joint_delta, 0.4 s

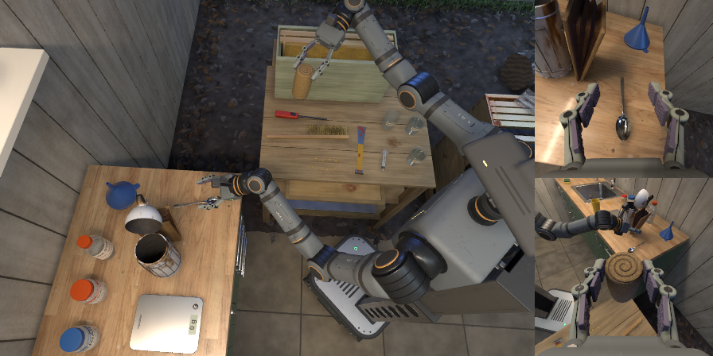R joints 81 4 31 71 -110 102, 649 -52 404, -14 89 -42, 98 18 5, 54. L joints 21 9 94 -34 -73 58, 640 407 154, 57 64 -52, 80 -57 19, 72. Torso joints 817. Camera 208 504 1207, 29 -26 -92, -66 -75 0

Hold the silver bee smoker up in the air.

R500501500500499500495 L475536419266585533500
